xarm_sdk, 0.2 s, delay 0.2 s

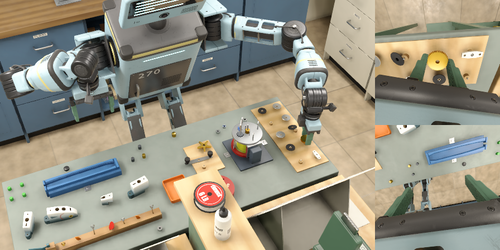R 374 -332 288, 0 -1 -100, -1 -100 1, 110. L 576 421 38, 0 0 -100, 96 -29 0, 40. Base. Camera 1603 -481 1424, -65 26 -71, 39 92 -2
right.set_servo_cartesian([374.4, -332.1, 288.0, 179.2, 0.0, -0.5])
right.set_gripper_position(850)
left.set_servo_cartesian([575.9, 420.9, 38.1, 179.9, -0.1, 72.9])
left.set_gripper_position(310)
base.move(0.0, 0.0, 0.0)

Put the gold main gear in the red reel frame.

right.set_servo_cartesian([373.9, -332.4, 288.5, 179.2, 0.0, -0.5])
left.set_servo_cartesian([560.8, 368.0, 99.9, 180.0, 0.1, 82.1])
left.set_gripper_position(8)
base.move(-0.2, 0.0, 0.0)
